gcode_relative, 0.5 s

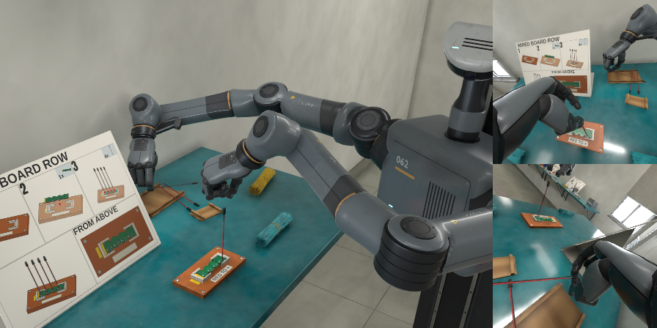R 533 -536 76, -1 16 -99, 51 85 13, 0, tips 17 37 108, 24 51 109, 6 44 66, -13 41 59. L 465 -243 199, -21 -31 -93, -89 45 5, 6, tips 17 -31 124, 25 -62 125, 6 -44 74, -13 -40 66. Camera 934 705 764, -44 -79 -42, -89 46 5

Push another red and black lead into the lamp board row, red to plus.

T1 G91 G1 X0.5 Y9.8 Z36.5 A16.5 B-8.4 C-9.0 S0.0
T2 G91 G1 X11.6 Y-12.1 Z40.2 A-18.5 B-1.1 C5.1 S5.8
